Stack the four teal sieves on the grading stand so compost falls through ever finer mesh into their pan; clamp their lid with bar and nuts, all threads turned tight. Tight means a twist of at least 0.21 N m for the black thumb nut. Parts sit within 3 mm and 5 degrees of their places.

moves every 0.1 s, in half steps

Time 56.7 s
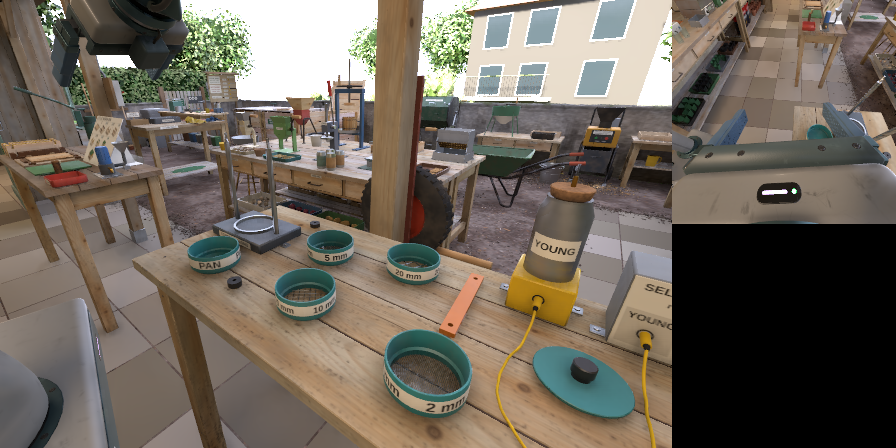C523 R418495373428550548552492585110e406438282

hold
R502502501
R502510507496504499500
R504524515488508499500
R505542526482512497500
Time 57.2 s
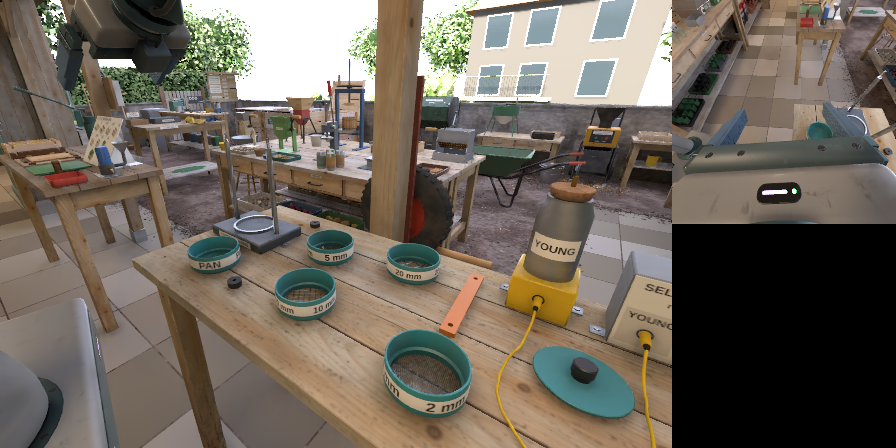C523 R418496374429551549553493584110e406438283

R508560536476516495500
R510576543470522493500
R510590547466528492500
R510602550464532488500
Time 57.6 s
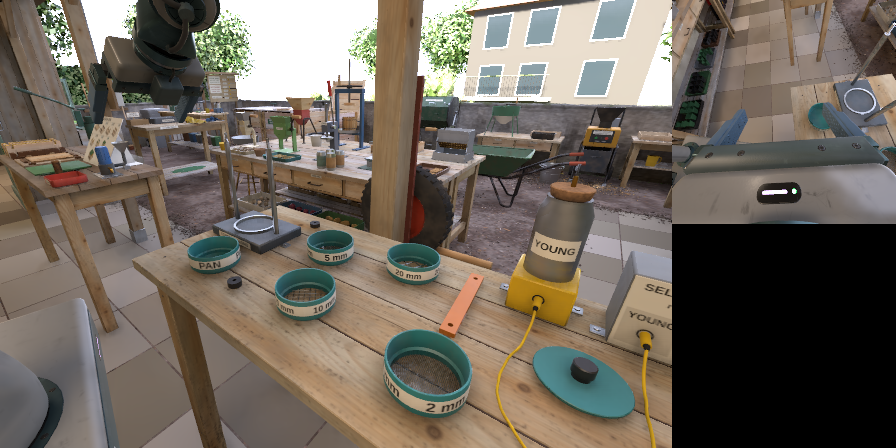C523 R420512383439565546566508575110e410437291

R512610551464536485500
R512616551466538482500
R512618551470540480500
R508618549476542479500
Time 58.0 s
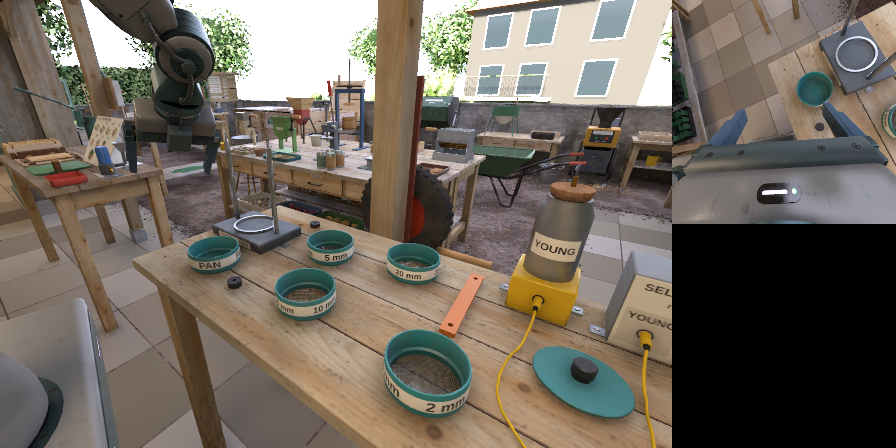C523 R422536394460582541584515552110e416438304

R505612546481542478500
R499604544488540479500
R494596545496538479500
R486586545502536481500e504524575
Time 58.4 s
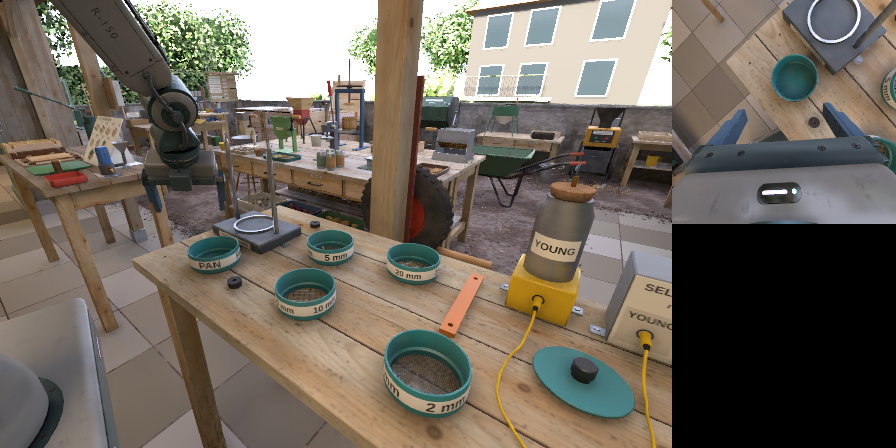C523 R423558404484590541597506524110e419442320

R478574543506532485500e502526571
R471562538513528490500e500526567
R465550536516524495500e496526562
R464542531517520498500e496526555
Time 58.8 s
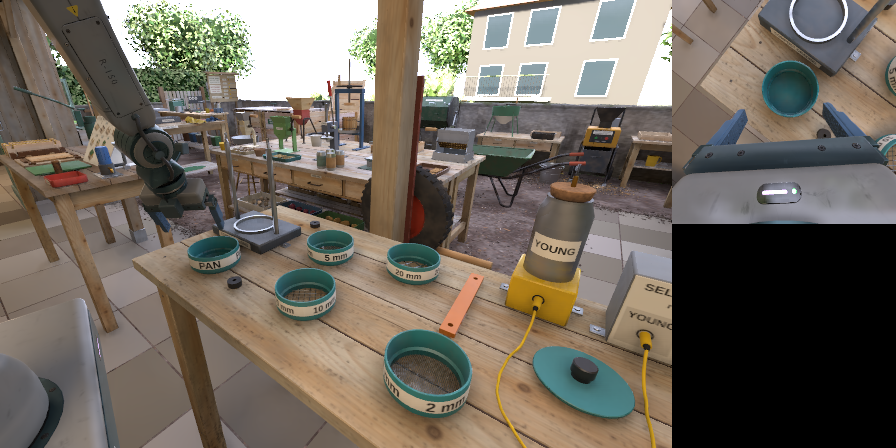C523 R418570411499588548600498506110e419447335

R462532527518516499500e496526549
R464526521517514500500e494522541
R468518516515510504500e496518532
R476512512510508503500
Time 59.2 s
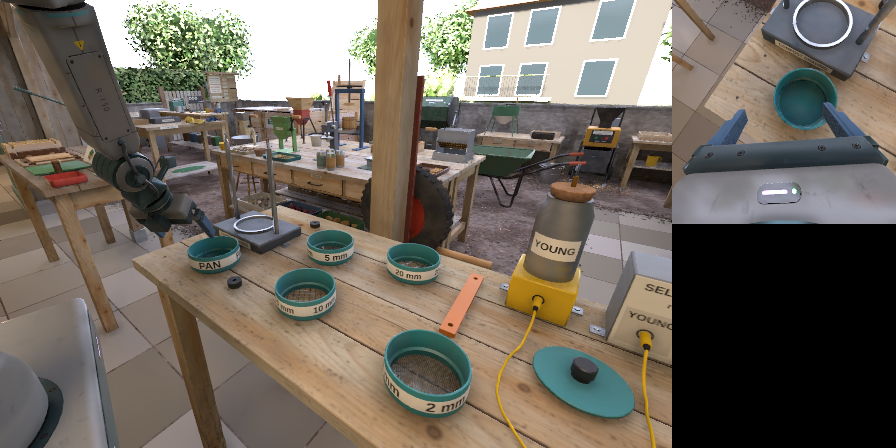C523 R410577417505580559600498493110e418452344

R484508508508504503500
R490504503
hold
R500498500500500500500
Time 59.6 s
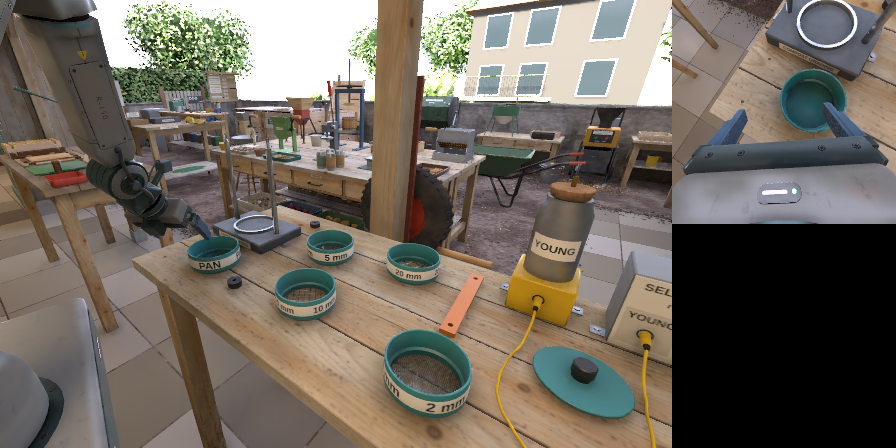C523 R407578418505578562600500491110e418453346

hold
hold
R499512504500500500460
R496526509500500500460
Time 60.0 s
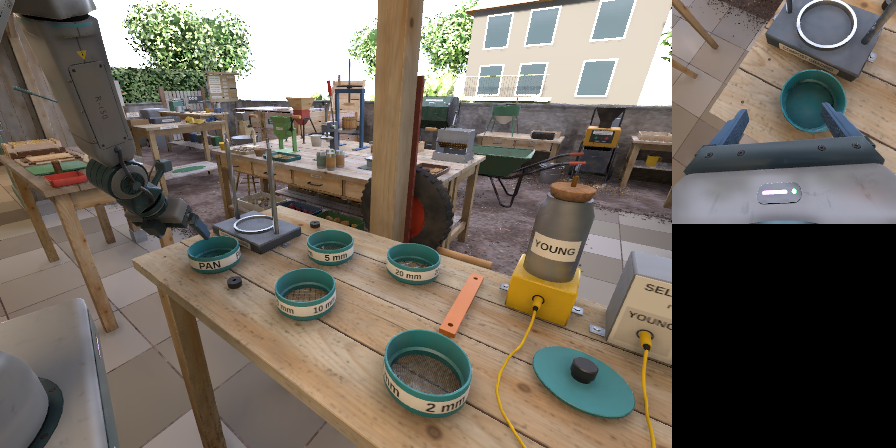C523 R407579418505578562600500491089e418454347

R497538518500500500460
R498544523500500500460
R500546530
R502546531
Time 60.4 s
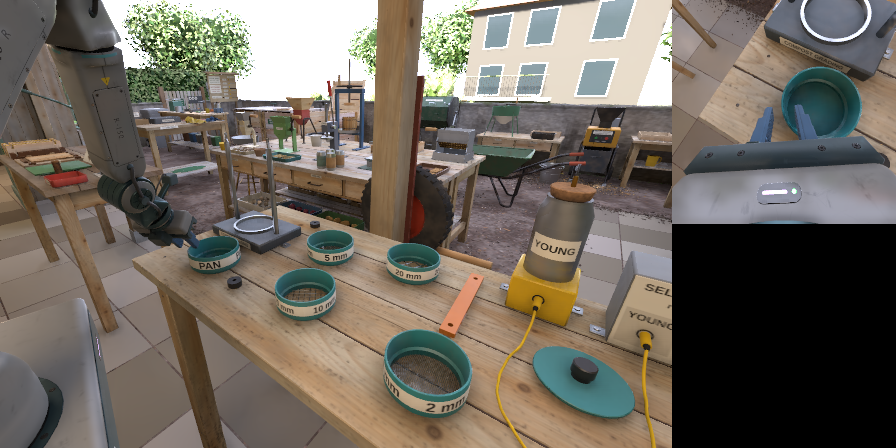C523 R407587423505578562600500491030e420461356

R502536527
R503526520
R502512511
hold
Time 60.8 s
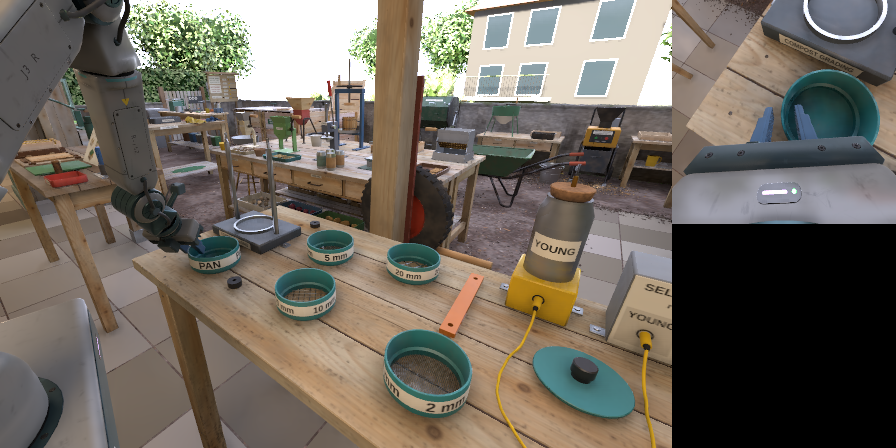C523 R407593428505578562600500491030e421467361

hold
R500500497500500500470
hold
R500500500
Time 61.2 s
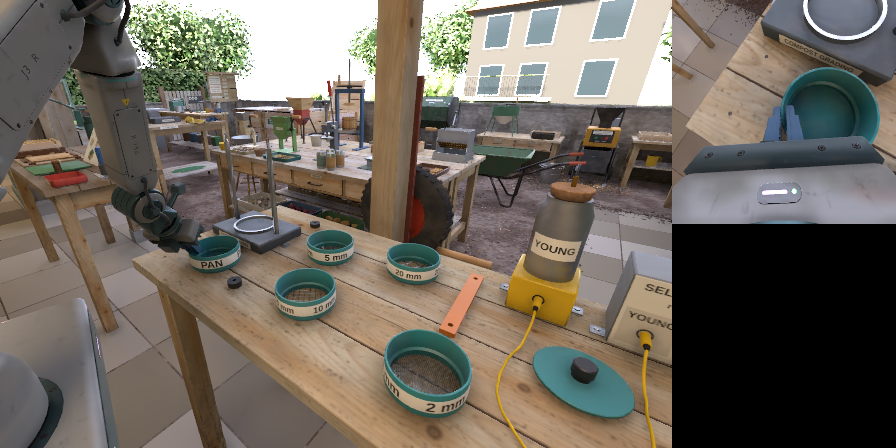C523 R407593427505578562600500491006e421467361

hold
hold
hold
R500488500
R500472503
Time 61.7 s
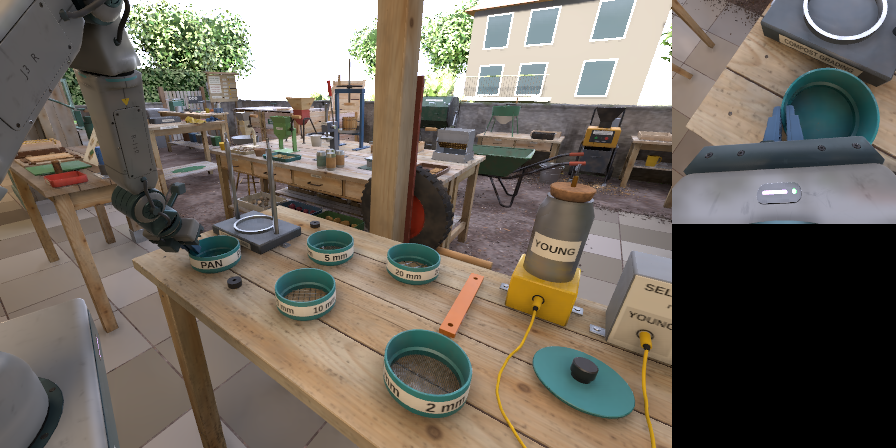C523 R407593428505578562600500491006e421466361

R503446510e479462462
R508428523e472456454
R518432549e478470469
R528450573500498500500e486492495
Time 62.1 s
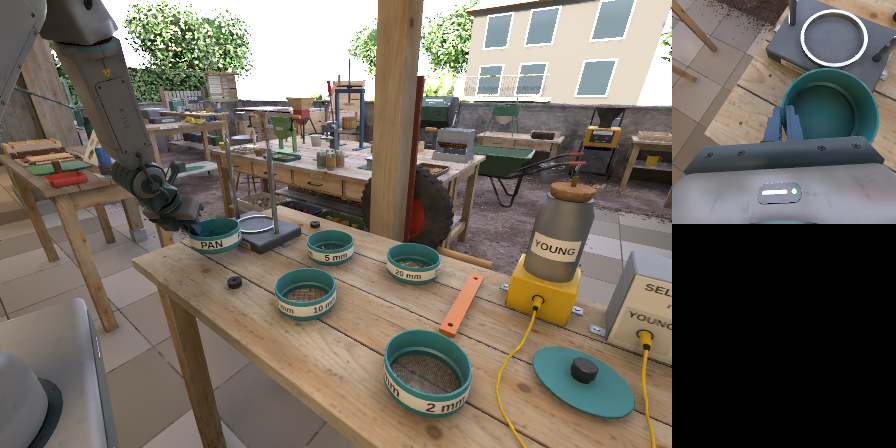C523 R408582431505578562600500491006e417459354

R533474590500496500500e491514518
R532490594501496498500e493530532
R533496592501496498500e493538540
R533498590
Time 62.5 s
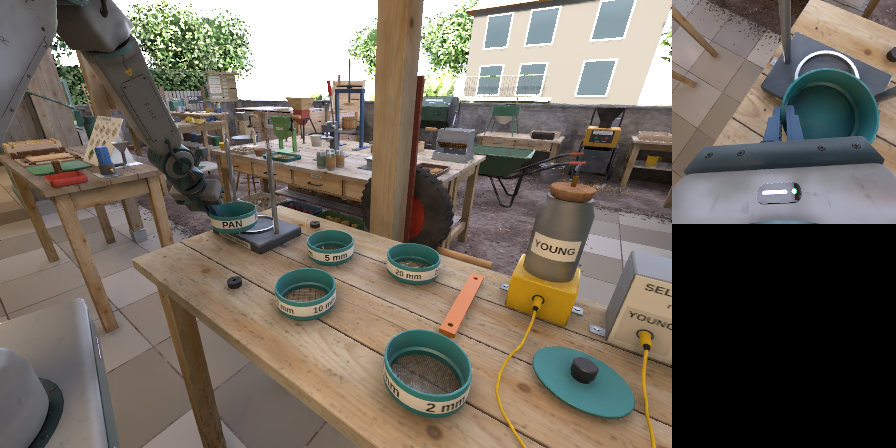C523 R415577449504579562600500494006e415464359

R532504574
R528510556501498498500
R524512538
R521510526
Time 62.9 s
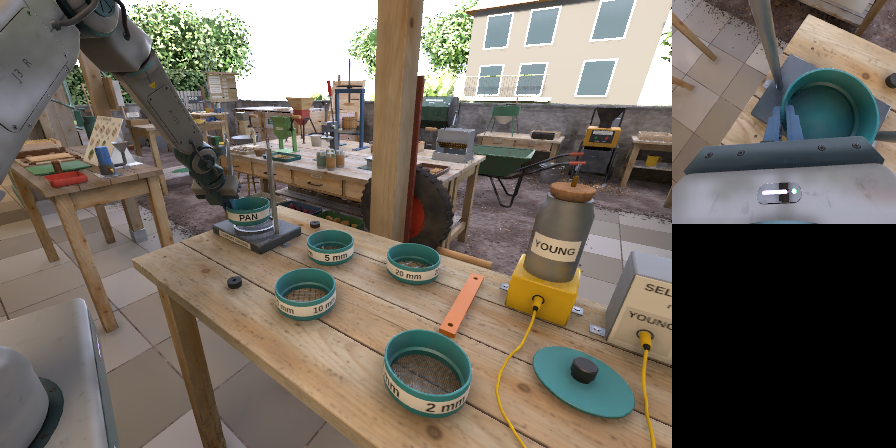C523 R421579465503579562600500495006e415471366

R510506513
hold
hold
hold
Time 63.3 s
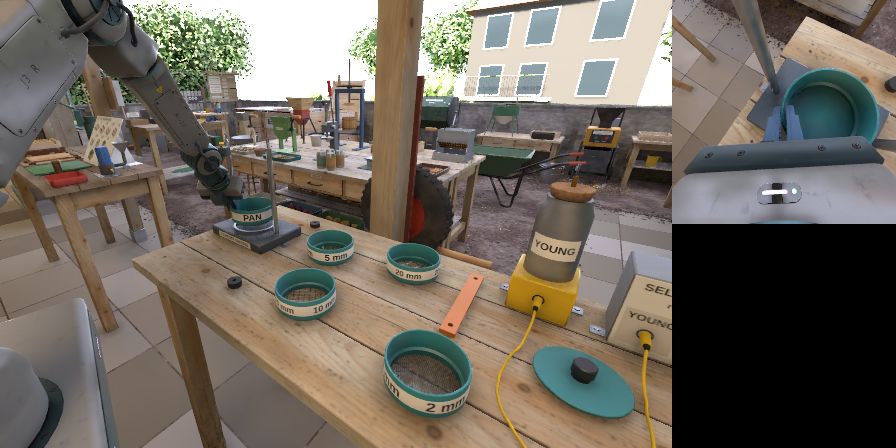C523 R423580467503578562600500495006e416473367

R502508504
R504516508
R504522508
R502522507
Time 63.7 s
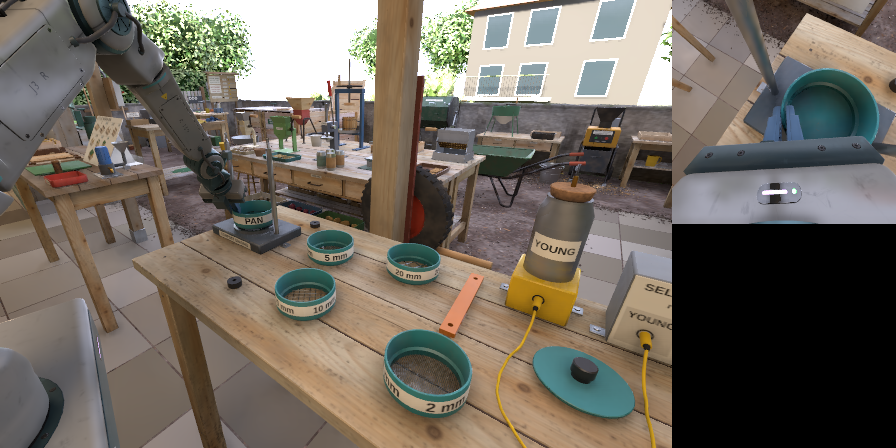C523 R423583468503578562600500495006e417475369

R500518503
R500516500
R501510498
hold
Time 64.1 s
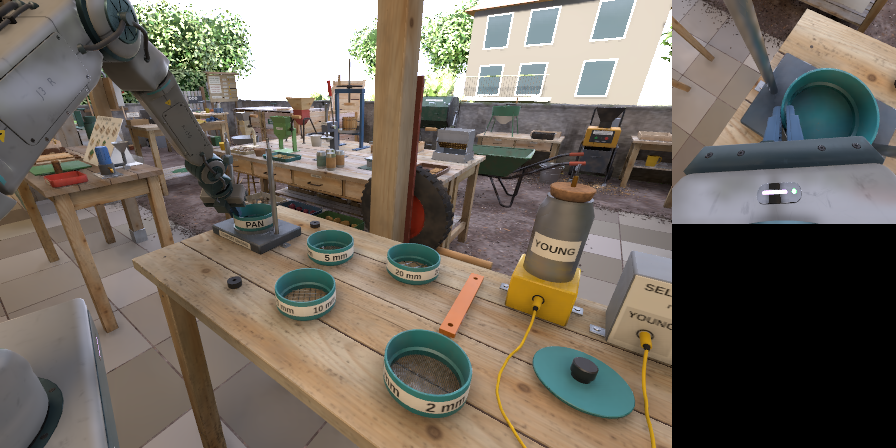C523 R423586468503578562600499495006e418477371

hold
R500502500500498500520
hold
R500502500502500501500
hold
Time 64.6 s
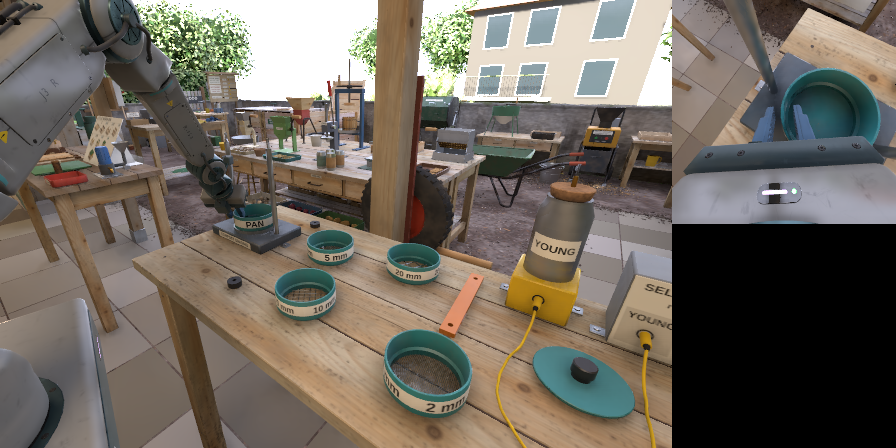C523 R423586468503578562600500496026e419477371

R500492493
R501480486
R501460468
R502440447
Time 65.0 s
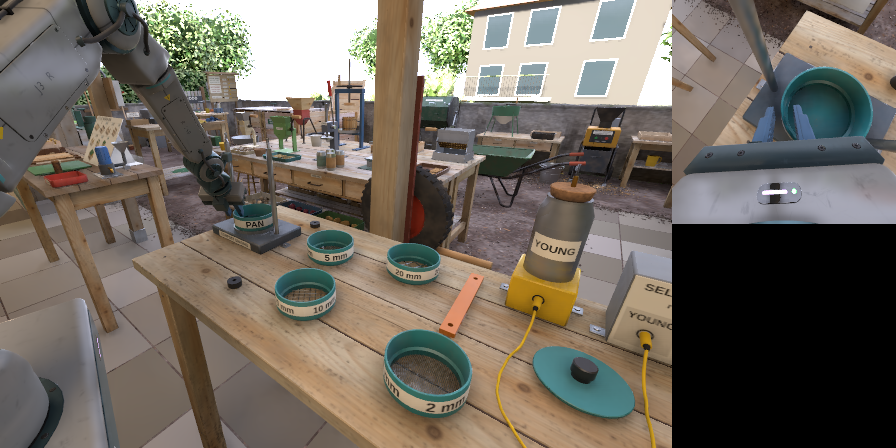C523 R423582465503578562600500496026e420473367

R517440428499506502504
R541460416497514500500
R561486411497520500500
R571500411497522500500
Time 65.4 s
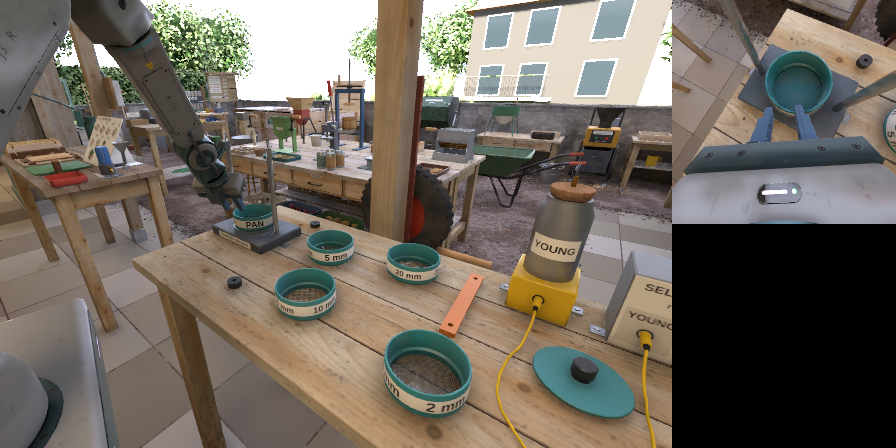C523 R429573451507579562599500489030e423461355

R575504409499524502500
R574504411499524502500e535474456
R574504411497522500500
R574504411497522500500
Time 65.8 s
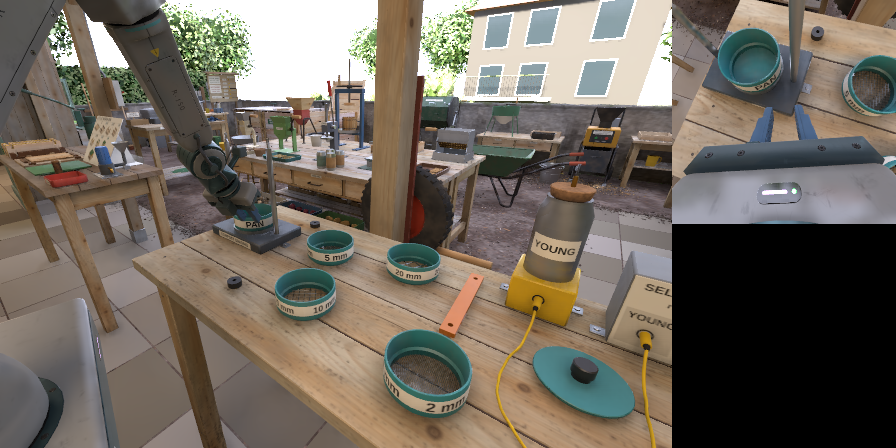C523 R446574430517579559596501471030e431456346

R574506411497524500500
R574506411499524502500
R571504411499522502500
R574504408497522500500
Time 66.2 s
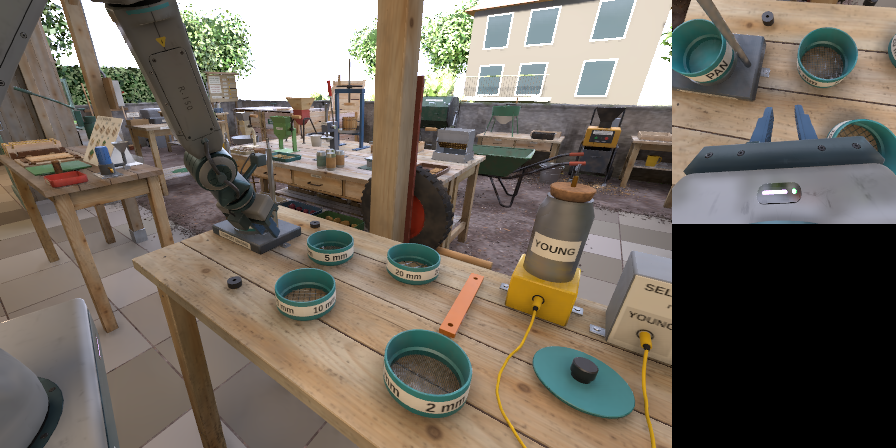C523 R461575411526580554590501456030e439452336

R575504409497524500500
R573504410499524502500
R573506410499524502500
R573504410497522500500e533494450
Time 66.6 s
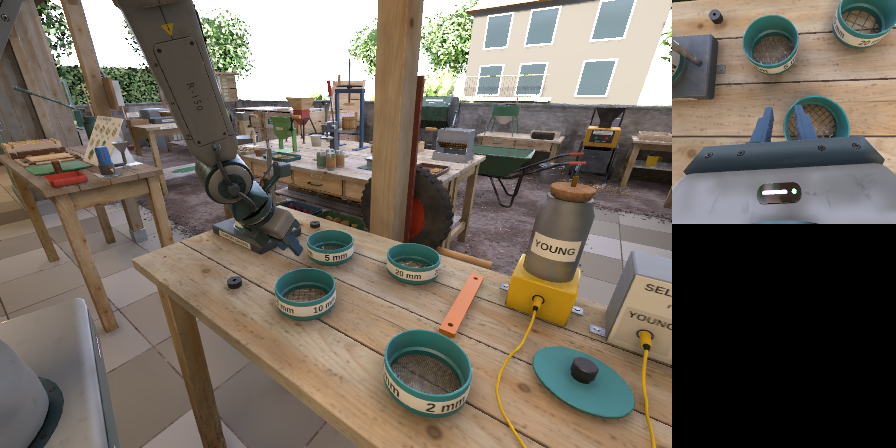C523 R477576392534581548581501441030e446450326

R573504410497522500500e534496448
R574504408499524502500
R573504410499524502500
R573504410497524500500e527502448
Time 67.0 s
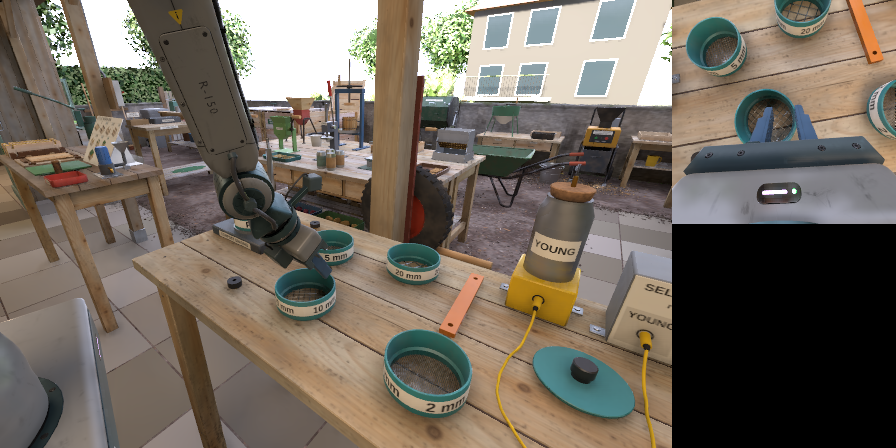C523 R490577376540581542571501430030e452449315

R573504410497522500500e527502448
R574506408499522502500
R573504410499522502500
R569504412497522500500
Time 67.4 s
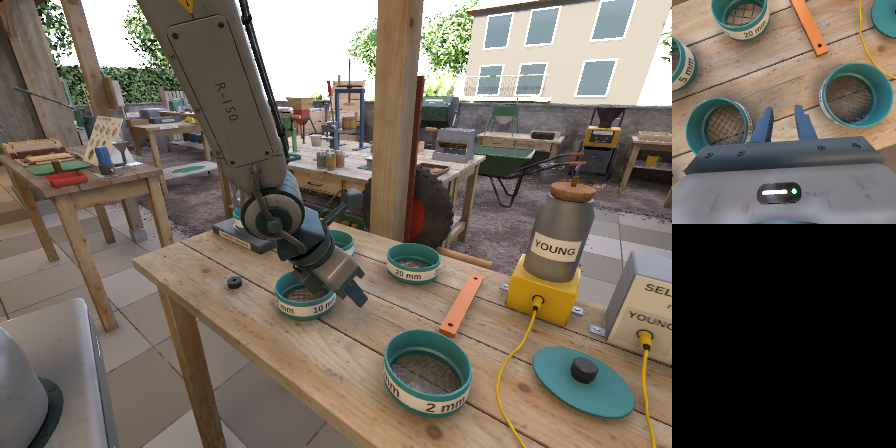C523 R507578355546582533557501418030e458450304

R558502426497520500500e516506462
R541502448499514502500e512506471
R524502471500508500500
R510500487
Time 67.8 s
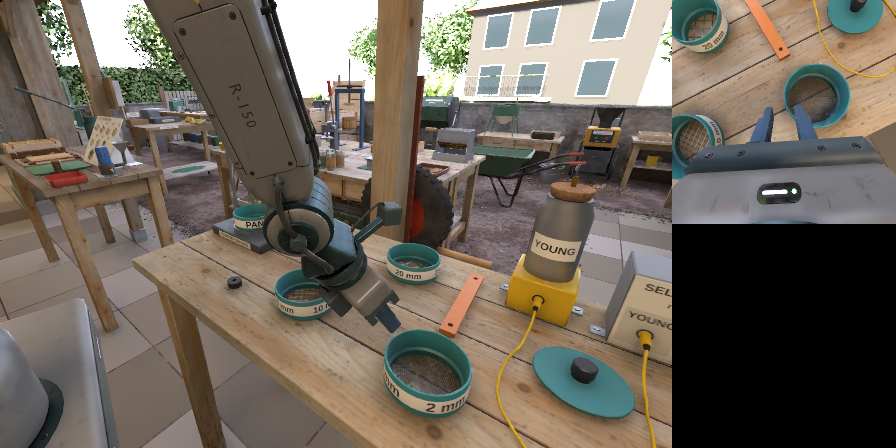C523 R517578343549583527548501412030e460451298

hold
hold
hold
R505510504
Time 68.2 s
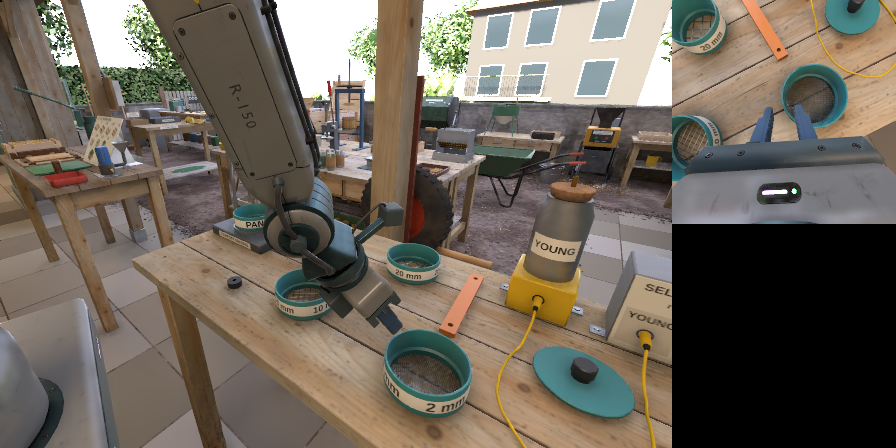C523 R517578342549583527548500412030e460451298

R510522507
R522542514
R530554517
R530554517
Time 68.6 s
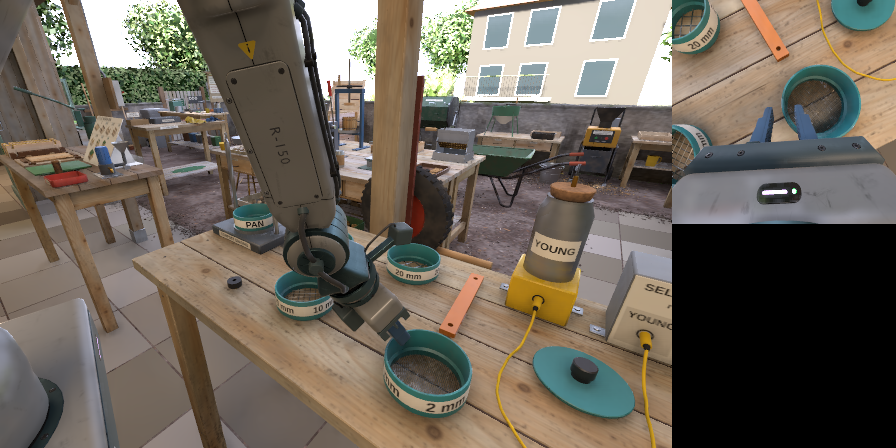C523 R522587345549583527548500412030e469457300

R525544514498502499500
R517532510
R513524510500500500500
R509512504
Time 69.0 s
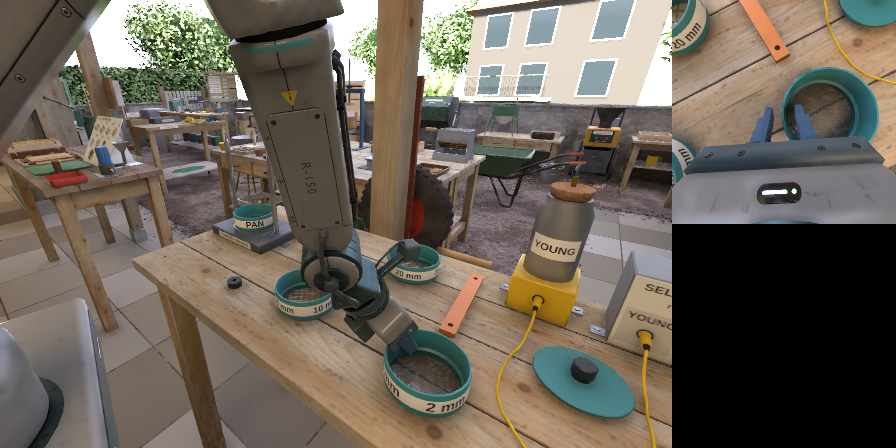C523 R525594348549583527548500412030e476464303

R503504500
hold
R500500500500500500470
hold
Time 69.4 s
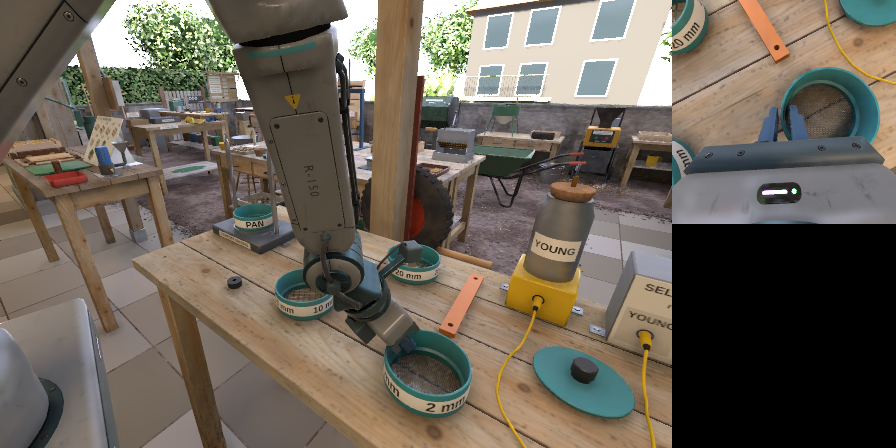C523 R525594347549583527548500412006e477465303

hold
hold
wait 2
R500482500
R496462505
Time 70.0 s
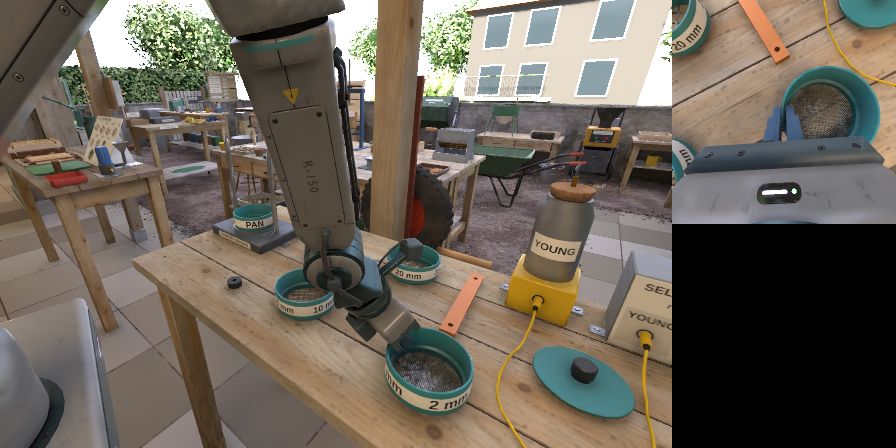C523 R526592348549583527548500412006e476464303

R480442520500494500500
R457434540500488500500
R436446559500484500500
R421466576498480499500
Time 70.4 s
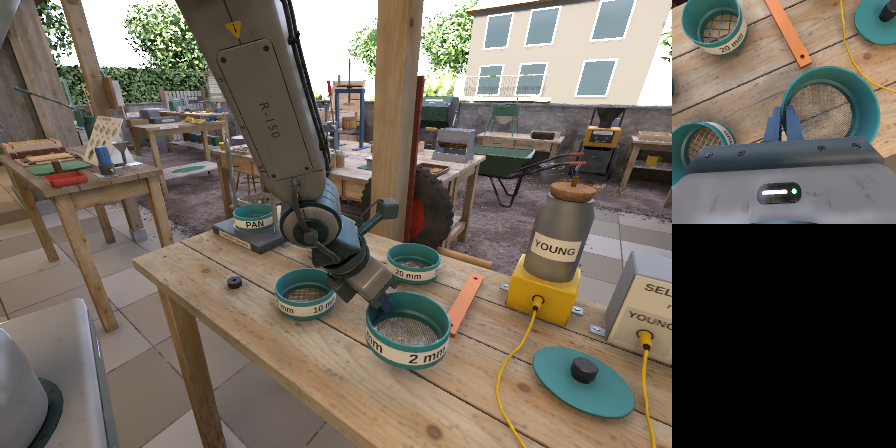C523 R515580357546583531555500417006e464455305

R416478582498476499500
R415480584500476500500e457482540
R414480581502476501500e456484539
R414480581500476500500e456486539
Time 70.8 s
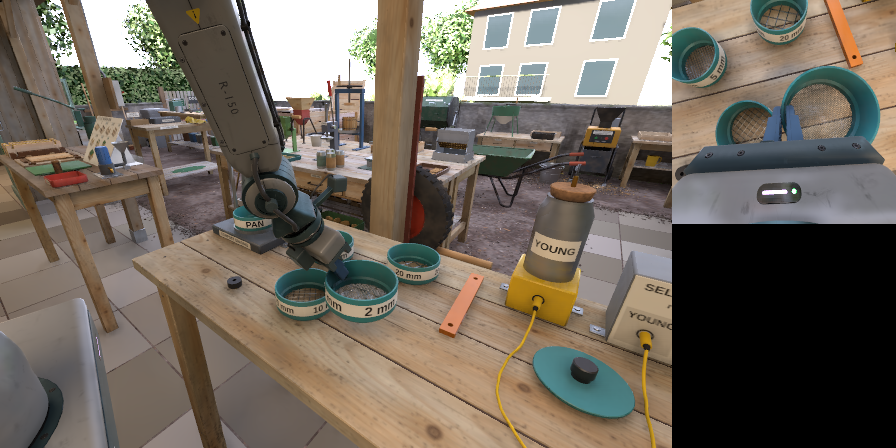C523 R498576374540583538569500427006e455451314

R412480581500476500500e455488536
R412480581500478500500
R414480581500478500500
R414478581500476500500
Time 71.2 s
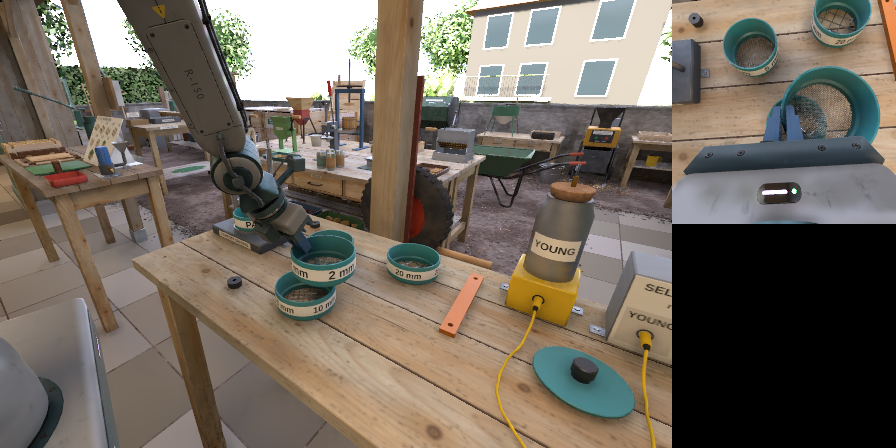C523 R482573389535583543578500438006e445448322

R413480580500476500500
R414480581500476500500
R413480583500476500500
R415478581501478498500
